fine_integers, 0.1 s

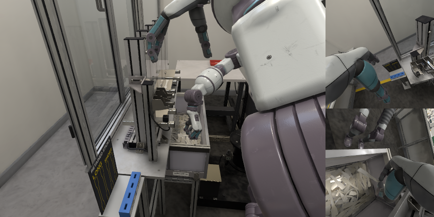R 545 -90 229, 43 12 -89, -75 60 -28, 0, tips 24 45 133, 28 68 136, 9 55 80. L 438 335 852, 0 0 -100, -88 -47 0, 119, tips 21 14 152, 30 -130 154, 6 -130 154. Base. Camera 252 825 984, 39 -77 -50, -90 -43 -3
54540,-8967,22927,-12246,23895,-1200,0,2433,4537,13279,2761,6844,13555,890,5496,8048,43821,33495,85177,-26938,16141,-47,11900,2145,1365,15190,2992,-12960,15360,583,-13011,15448,0,0,0

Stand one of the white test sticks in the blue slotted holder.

53328,-5836,28174,-12861,22127,-1715,58,2422,4676,13177,2784,6518,13362,891,5498,8039,43853,33514,85154,-26932,16138,-48,11900,2145,1365,15190,2992,-12960,15360,583,-13010,15449,-5,14,-2
